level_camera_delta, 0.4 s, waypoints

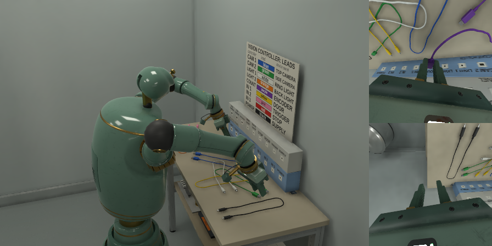R 242 749 1099, 37 91 22, -51 0 86, 31. L 201 840 1710, 41 91 -7, 16 1 99, 15. Base. Camera 1766, -1 40 91, 100 3 0

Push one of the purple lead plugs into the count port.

R500500500 L558551477499453500486 B500500500
